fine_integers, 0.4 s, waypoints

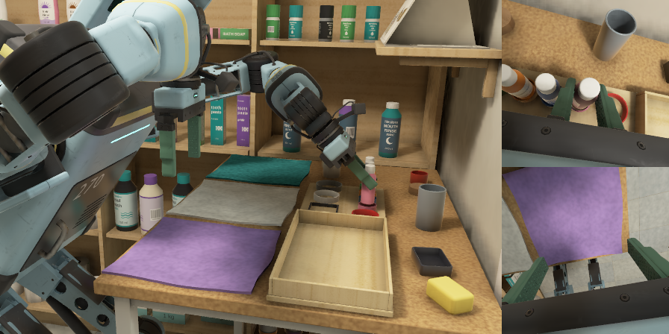R 340 -134 181, 0 0 -100, 0 -100 0, 110. L 654 164 79, 71 -1 -71, -1 -100 0, 28. Base. Camera 620 -892 397, -20 94 -27, 98 22 2
34009,-13449,18056,-31412,3,6,11000,65447,16362,7894,28952,-69,12015,2787,0,0,0

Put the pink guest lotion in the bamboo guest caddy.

34008,-13449,18055,-31409,-3,3,11000,65470,16372,6878,28850,-148,11961,2306,-5,0,0
